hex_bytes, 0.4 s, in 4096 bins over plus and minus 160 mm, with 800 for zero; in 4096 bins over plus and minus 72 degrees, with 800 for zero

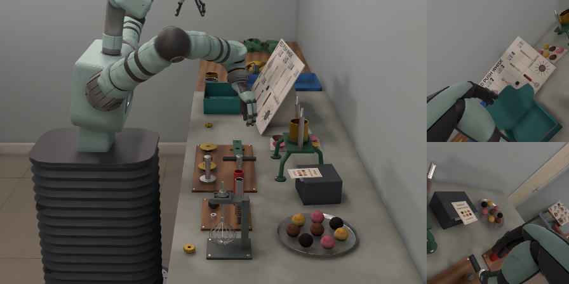R 100 633 1679, 1 100 0, 31 -1 -95, 32, tips 13 17 104, 18 60 105, 3 62 105. L -93 437 2321, 0 100 0, -100 0 1, 81, tips 13 10 103, 18 -89 104, 3 -90 105. Base. Camera 827, 0 39 92, 100 1 0

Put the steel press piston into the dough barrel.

4F57B89E68027FF9D296D80080080080080C802800800800800800800800800800000800800800800800800800800800800800800
